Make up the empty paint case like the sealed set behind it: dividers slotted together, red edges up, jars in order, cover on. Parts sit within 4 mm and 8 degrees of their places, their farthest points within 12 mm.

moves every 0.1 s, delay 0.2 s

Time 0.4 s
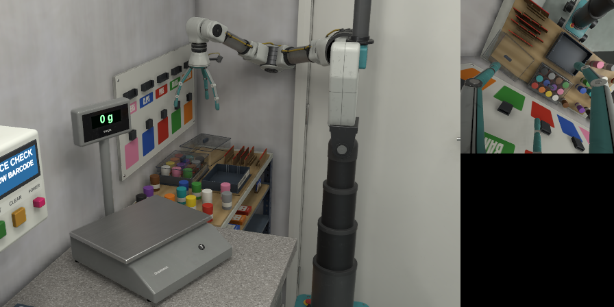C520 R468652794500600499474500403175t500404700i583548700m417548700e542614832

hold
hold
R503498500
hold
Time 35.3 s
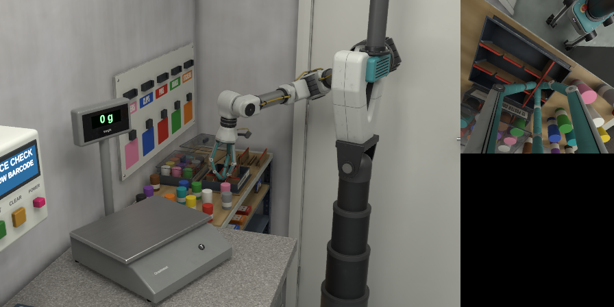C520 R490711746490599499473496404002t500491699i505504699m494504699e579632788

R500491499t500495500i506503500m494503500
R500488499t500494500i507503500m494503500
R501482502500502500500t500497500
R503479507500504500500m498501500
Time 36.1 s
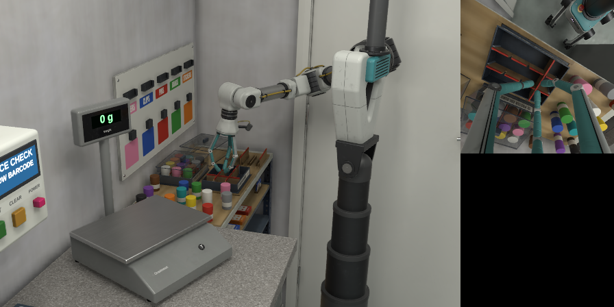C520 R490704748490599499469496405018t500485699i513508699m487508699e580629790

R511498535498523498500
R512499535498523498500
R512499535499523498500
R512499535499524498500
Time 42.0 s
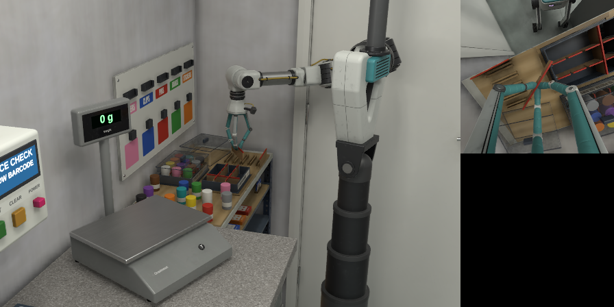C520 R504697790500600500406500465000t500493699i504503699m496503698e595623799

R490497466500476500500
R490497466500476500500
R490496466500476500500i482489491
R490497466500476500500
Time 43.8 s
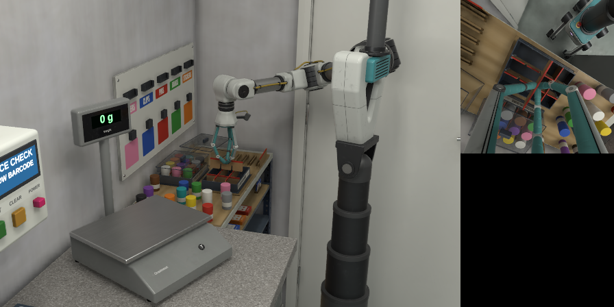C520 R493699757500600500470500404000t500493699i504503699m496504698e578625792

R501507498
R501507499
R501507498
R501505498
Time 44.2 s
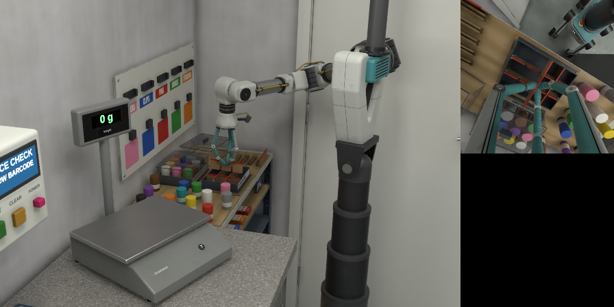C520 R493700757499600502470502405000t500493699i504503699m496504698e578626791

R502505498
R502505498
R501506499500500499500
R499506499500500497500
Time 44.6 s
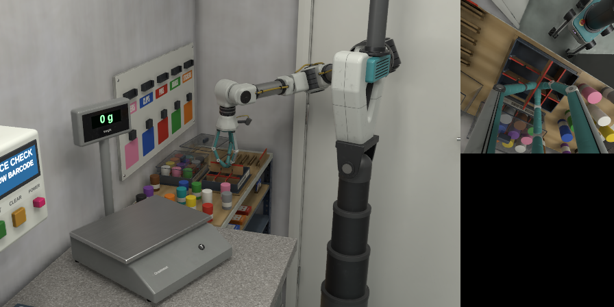C520 R494703756499600502470502405000t500493699i504503699m496504698e579627791

R498505499499500495500
R498504498
hold
Ri482488491
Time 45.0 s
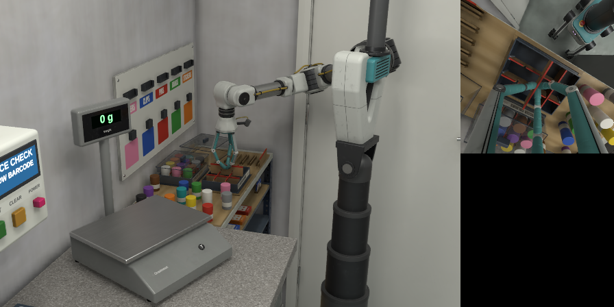C520 R494704757500600502470502405000t500493699i504503699m496504698e577627790

hold
hold
R502502499499500503500
R503504499499500506500
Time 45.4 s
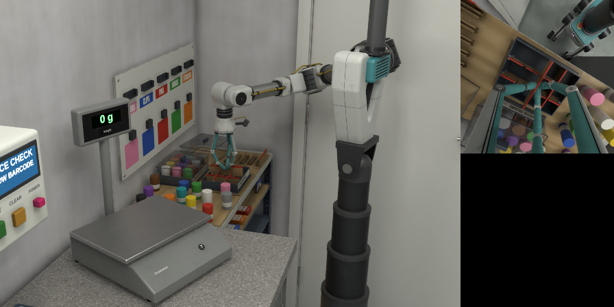C520 R493705757503600501470502405000t500493699i504503699m496503698e576627789

R503508499499500506500
R502512498
R501515498
R501514498t500515494
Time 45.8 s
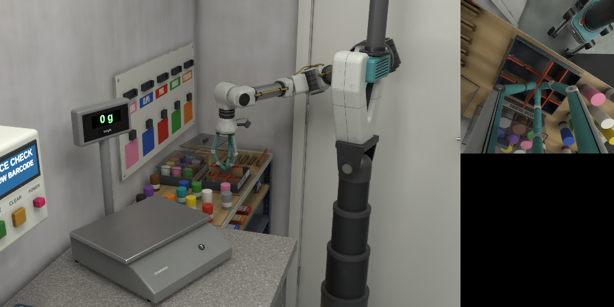C520 R493705757499600501470500405000t500493699i504503699m495504698e579628791

R500509498
hold
hold
hold
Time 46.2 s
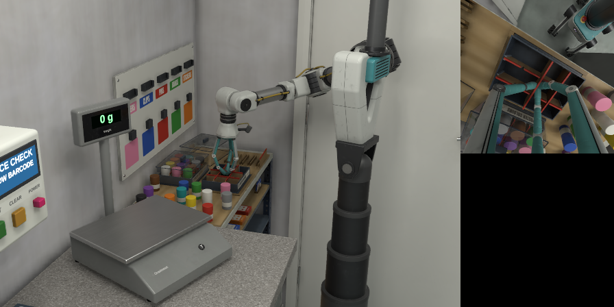C520 R493710757497600500470499405000t500493699i504503699m496504698e580630790

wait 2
Rt500508497i491494496m510494496
R500500499t500501500i500500501m500500501
Rt500499500i501500500m499500500
R500499499t500499500i501501500m499501500
R501497499t500498499i502501499m498500499
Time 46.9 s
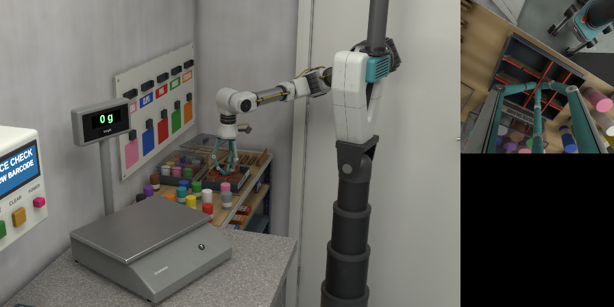C520 R493711756497600500470499405000t500492699i504504699m495504699e580630790

R501495499t500498499i502501499m498501499
R500490499t500494500i506503500m495502500
R501486499t500495501i506502501m494502501
R503481503500502500500t500497501i505502501m495502501
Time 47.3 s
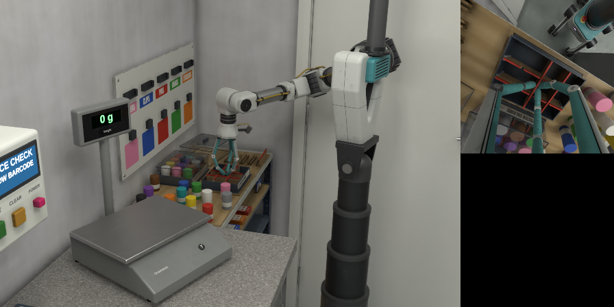C520 R494710757497600500470499405007t500489698i507506699m493505698e580630790

R506478508500505500500
R512481516500512500500
R516487522500518500500i501500500
R520493527499522500500
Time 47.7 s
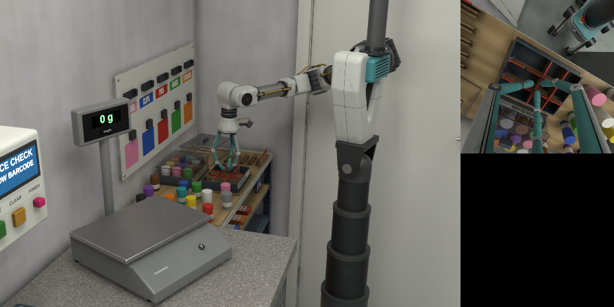C520 R494705758497600500468499405017t500485699i512508700m487507699e581628792

R521496529499523499500
R522498531499524499500
R522499530500524499500
R521499530500524499500e527495510
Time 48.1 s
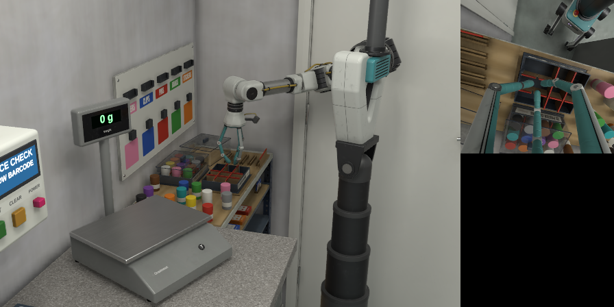C520 R501702768497600500444499417018t500485700i513508700m487508699e589627795

R521499529500524499500
R521499530500524500500
R521499530500524500500
R522499530500524500500
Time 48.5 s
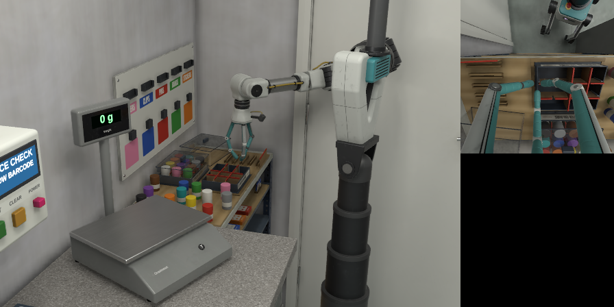C520 R508702778498600500423499436018t500485700i513508700m487508699e598626799

R521499529499524499500
R521499529499524499500
R521499530500524499500
R521499530500524500500
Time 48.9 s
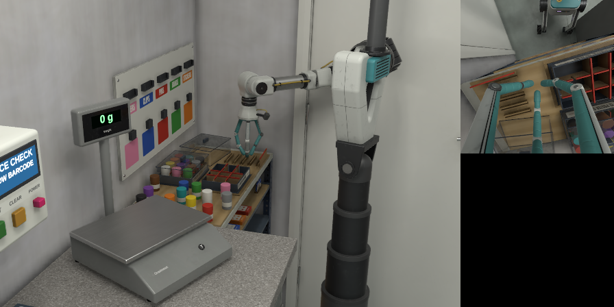C520 R515702789499600500409499459018t500485700i513508700m487508699e606625801

R522499530500524500500
R522499529500524500500
R521499529500524499500
R521502529500524499500
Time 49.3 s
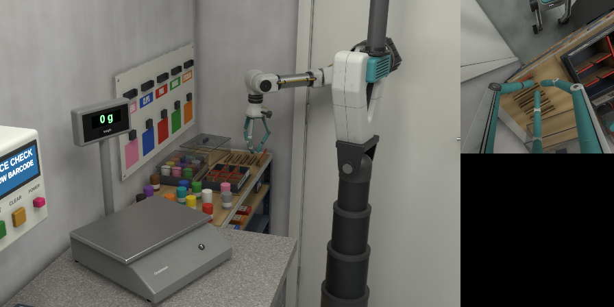C520 R522702799499600500401499487018t500485700i513508700m487508699e614624802

R520505528500524499500e516494502
R516507522500521499500
R510508514500517500500
R505506506500511500500
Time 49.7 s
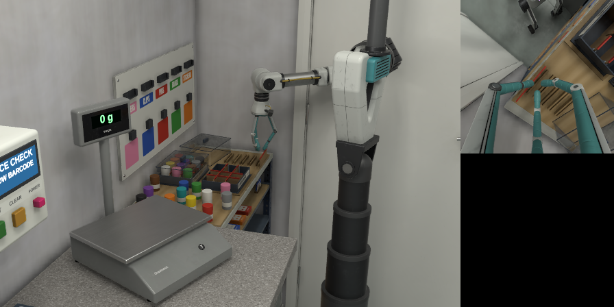C520 R529703808500600500401500511018t500485700i513508700m487508699e620622803

R502503501501505500500
hold
hold
hold
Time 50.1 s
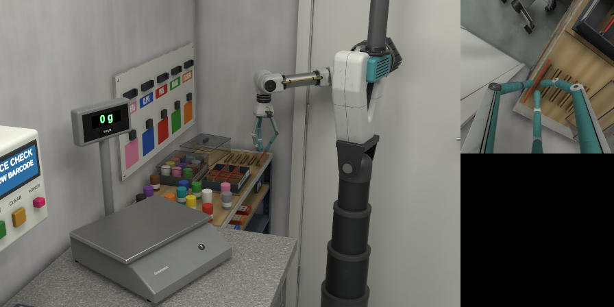C520 R531706812500600500404500527018t500485700i513508700m487508699e622622803

R500501498
R500505499
R500511499
R500514499
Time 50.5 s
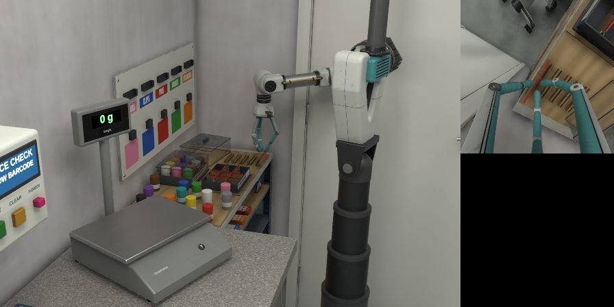C520 R531706812500600500404500527018t500485700i513508700m487508699e622622803

R501514498
R501510498
R501506498
R500502499
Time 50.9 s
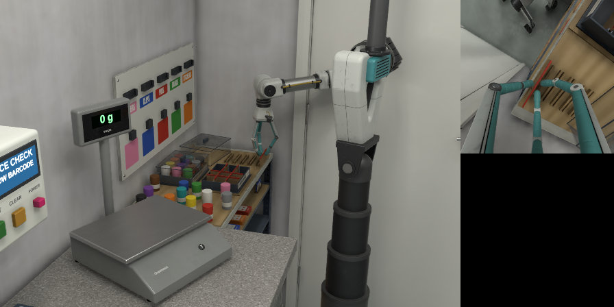C520 R531711812500600500404500527018t500485700i513508700m487508699e622624802

hold
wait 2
R501498498t500505500i496497500m504498500
hold
Rt500505500i496497500m504497500
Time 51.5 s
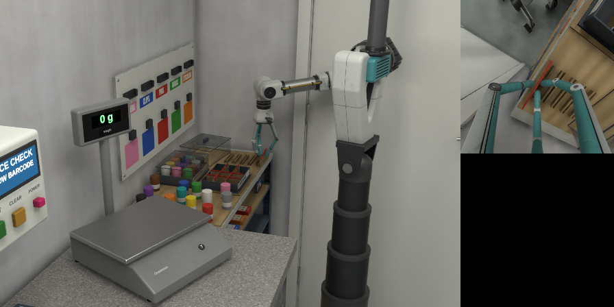C520 R531712812500600500404500527018t500485700i513508700m487508699e621625802

Rt500505500i495498500m504497500
Rt500505500i495498500m504497500
Rt500500499i495497500m505497500
R501494499t500499499i501499499m505497499
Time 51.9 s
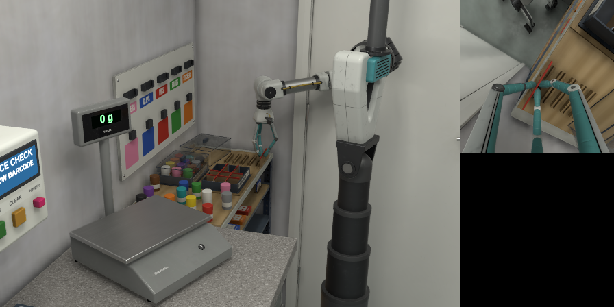C520 R531712812500600500404500527007t500491700i509505700m491505700e622625802

R500488498t500505498i496497498
R498480496500498500500t500513496i489494495m508495495
R495475492500495500500t500518494i481489492m515490492
R491477486500489500500t500518493i480487490m519487490
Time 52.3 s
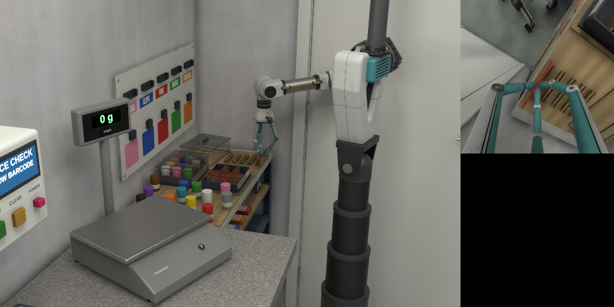C520 R532711812500600500404500527003t500490699i507504699m495503700e622624802

R486481480500483500500i481486490
R483488475500479500500
R481490474500477500500m518487491
R480493474500476500500
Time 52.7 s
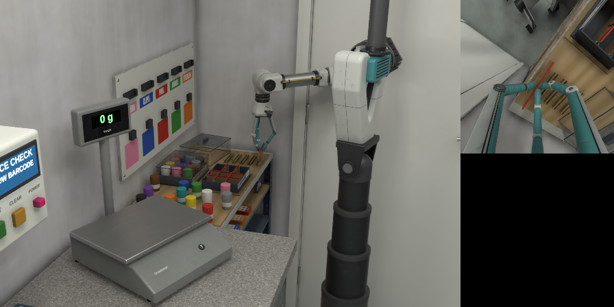C520 R529704809500600500401500517000t500493699i504504699m496504699e620622803

R481493474500475500500
R481494473500475500500
R481494473500476500500
R481494473500476500500
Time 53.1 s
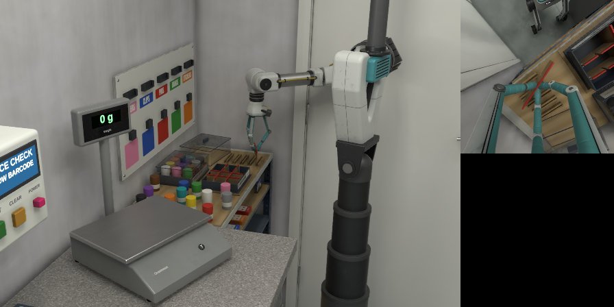C520 R523702802500600500400500493000t500493699i504504699m496504699e614623802

R481494474500476500500i482486491m517486491e480498498
R481494474500476500500
R481494473500476500500
R481494473500476500500
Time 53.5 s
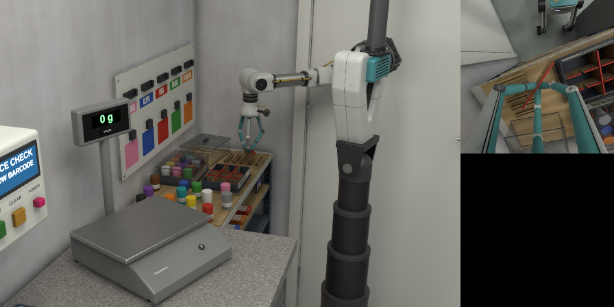C520 R517700793500600500406500465000t500493699i504504699m496504699e607624801

R480494473500475500500
R481494474500475500500
R481494474500476500500i483485491m517486491
R481495474500476500500
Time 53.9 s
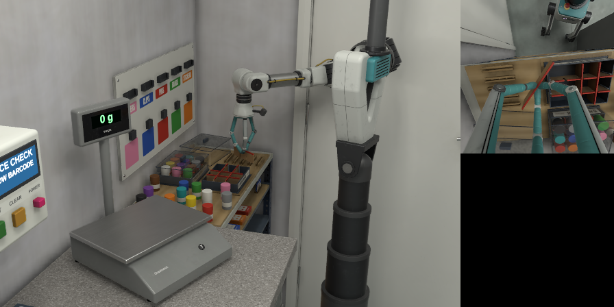C520 R509698783500600500422500437000t500493699i504504699m495503699e599623800

R481496474500476500500
R481498473500476500500
R481499474500476501500
R485503479500479501500
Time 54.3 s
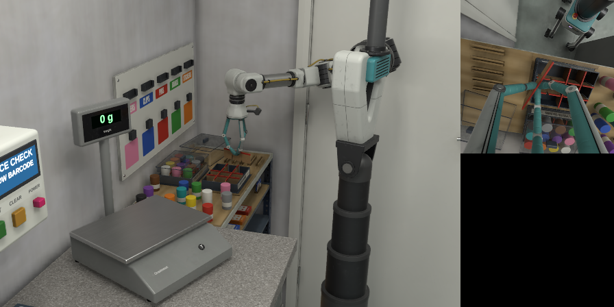C520 R503697775500600500443500418000t500493699i504504699m495503699e591624798

R490506485500483501500
R495505492500489500500m517485491
hold
R500500498
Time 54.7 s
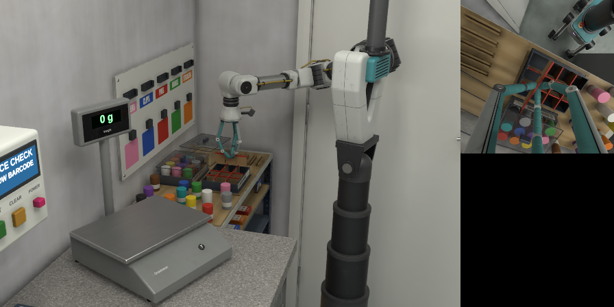C520 R498698768500600500464500407000t500493699i504504699m495503699e585624795

hold
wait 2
R500501499499499499500
R500503499498498498500t500517494i484484491m516485491
R500506499498498498500
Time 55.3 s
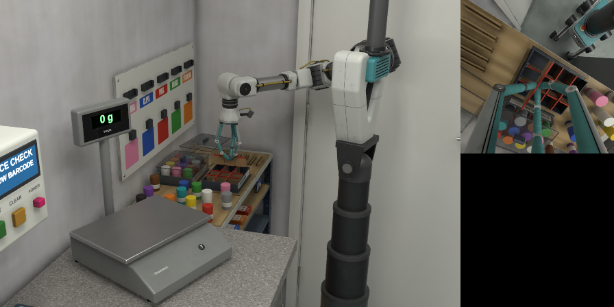C520 R497699767500600500470500404000t500493699i504503699m495503699e584624795

R500508499
R501507498500499499500
R501506498
R499504498
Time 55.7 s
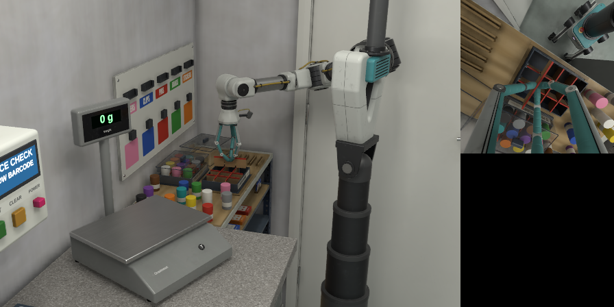C520 R497701767502600498472498404000t500492699i504503699m495502699e584625794

R498504499
R498505499500500501500
R500506499
R502506498501500503500
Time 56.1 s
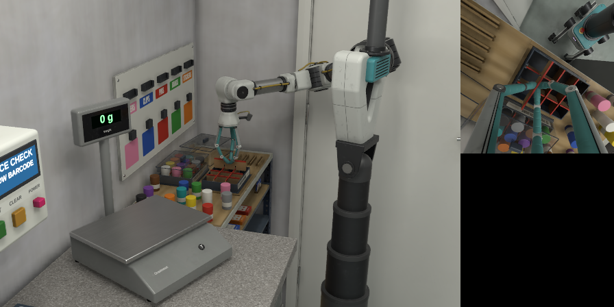C520 R497703767503600498473499404000t500492699i504503699m495502699e583626793

R504505498502500504500
hold
R502501498
R501500498500500501500t500518493i485485491m515485491
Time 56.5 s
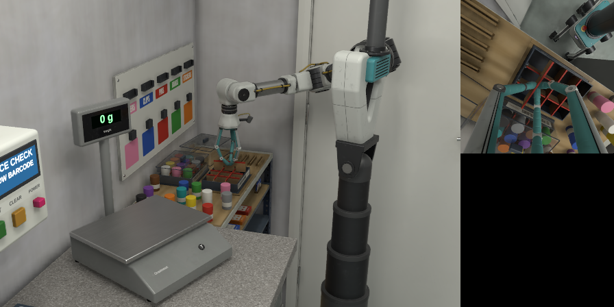C520 R497705767500600499473499404000t500492699i504502699m495502699e585627794

hold
hold
hold
R499500498500500498500
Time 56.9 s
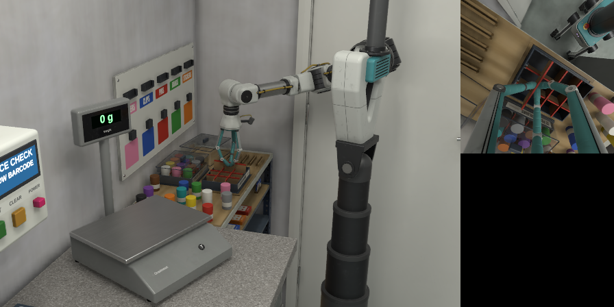C520 R497705767498600499473499404000t500492699i504502699m495502699e586627794

R499502498501500496500
R498506498501500496500e489498496
R499511498
R500513498
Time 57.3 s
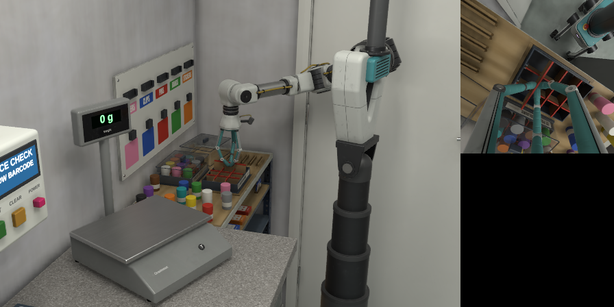C520 R497706767499600499473499404000t500492699i504502699m495502699e585627794

R501513498
R501508499
hold
R500500499i486485492m514485492
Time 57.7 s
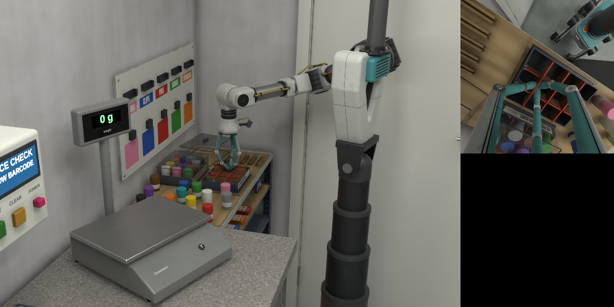C520 R497710767502600500473500404000t500492699i504502699m495502699e583628792

hold
hold
R500499499t500510496i493492496m507492496
R500500499t500501500i499500500m501500500
R500499499t500499500i501500500m499500500
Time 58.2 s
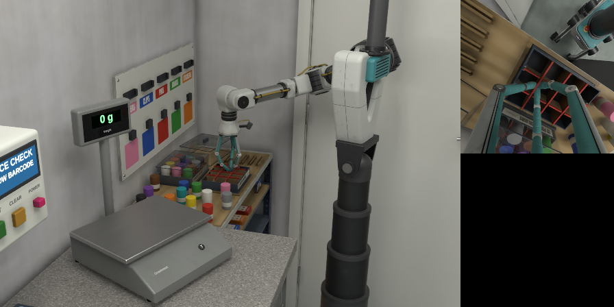C520 R497711767502600500473500404000t500492699i504502699m495502699e583628792

Rt500499500i501501500m498501500
R500497498t500498500i502500500
R500495498t500498500i502501500m497501500
R500491498t500494500i508504500m492504500
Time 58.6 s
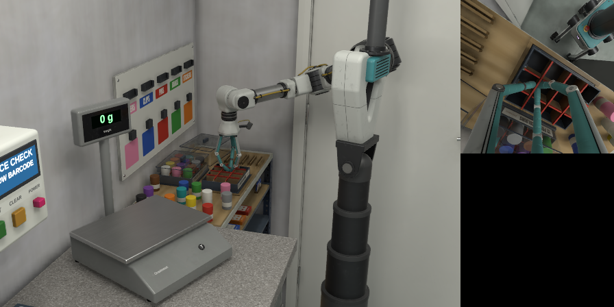C520 R497711767502600500473500404003t500490700i506504699m494503699e583628792

R500486498m493504500
R500481495500499500500t500498499i505503500m496503500
R499477488500497500500
R495479473500493500500t500501500
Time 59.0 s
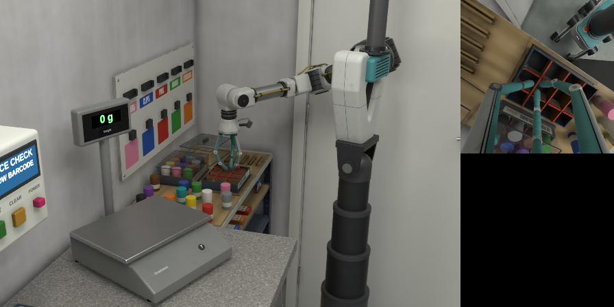C520 R497709767502600500473500404016t500484700i511507699m488507699e583628793

R492484457500489500500
R489489442500486500500
R487492434500486500500
R486494430500486500500
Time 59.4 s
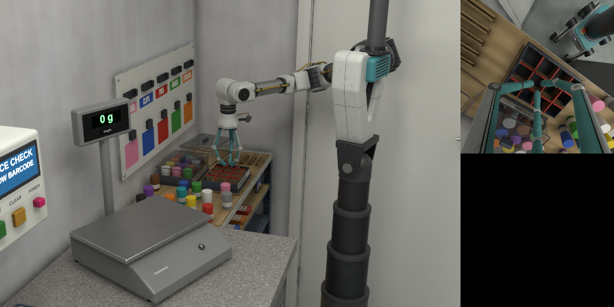C520 R495702760501600500479500402018t500485700i513508699m487508699e580626792

R486495429500486500500e464503475
R486495429500485500500
R486495430500485500500
R486494430499485501500
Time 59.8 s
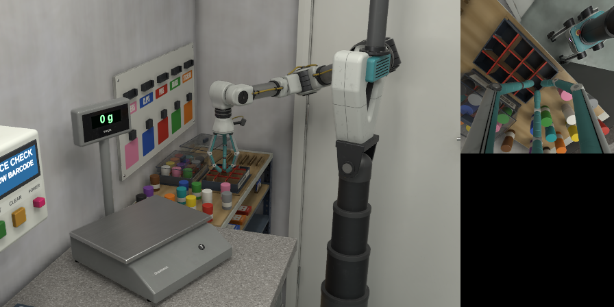C520 R491700741501600500493500400018t500485700i513508699m487508699e569628784

R486495429499486501500
R487494429499486501500
R487495429500486501500
R487495430500485501500
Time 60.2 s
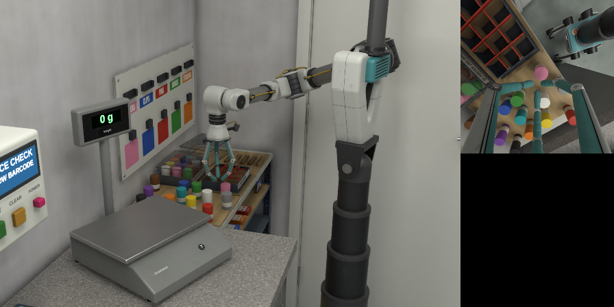C520 R486699715501600500513500401018t500485700i513508699m487508699e556628773

R487496432500485501500
R488498439500486500500
R490502448500486500500
R493505463500487501500
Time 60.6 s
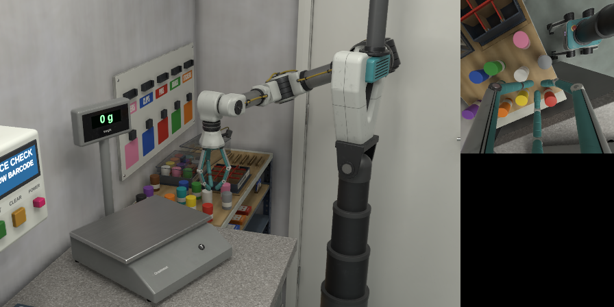C520 R481697692500600500530500404018t500485700i513508699m487508699e544628758

R496507477500489501500
R499506490
hold
hold
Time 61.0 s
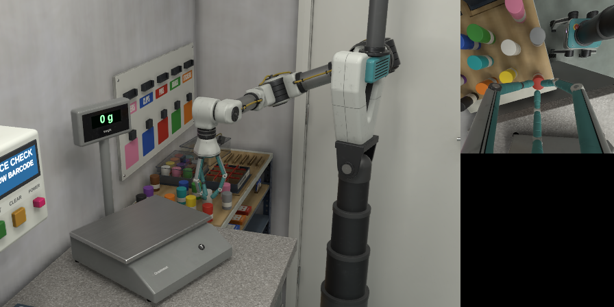C520 R478699677500600500544500410018t500485700i513508699m487508699e538628747

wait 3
R501500499
hold
R501500499500499500500
hold
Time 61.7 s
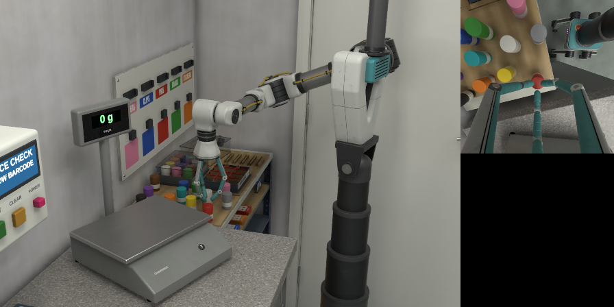C520 R478700677500600500546500411018t500485700i513508699m487508699e538628746

hold
hold
R500503499t500494500i505503500m495503500
R501507498t500489500i510506500m490506500
R501514498t500487500i511506500m488507500
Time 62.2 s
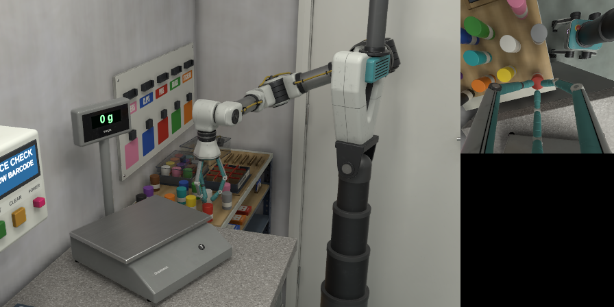C520 R478700677500600500547500412018t500485700i513508699m487508699e538628746

R501519498
R500519499
R500515499
R500508499
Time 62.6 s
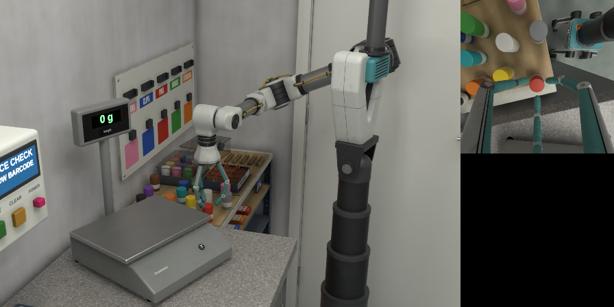C520 R478704676500600500547500412044t500471700i524514699m475514699e539630746

hold
hold
hold
Rt500503500i498499500m502499500
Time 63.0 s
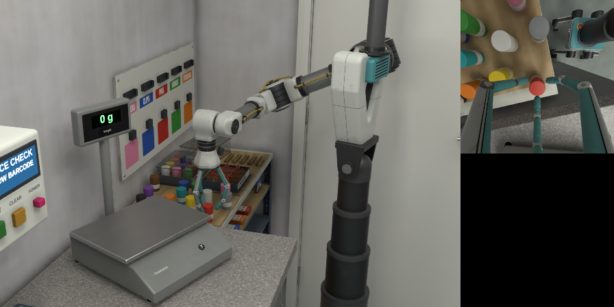C520 R478708677500600500547500412046t500470700i525514699m474515699e539632745

Rt500505500i496498500m504498500
Rt500505500
Rt500505500i496498500m503498500
Rt500505500i496498500m503498500
Rt500505500i496498500m503498500
Rt500501500i501500500m503498501
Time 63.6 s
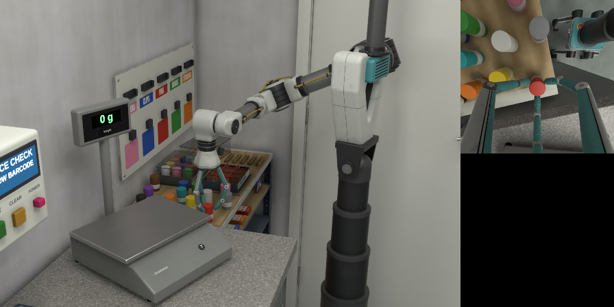C520 R478708677500600500547500412035t500477700i521512699m478513699e539632745

Rt500504499i497497499m503498499
Rt500509497i490493497m510494497
Rt500511497i486492496m511493496
R501499498t500510497
R501494498
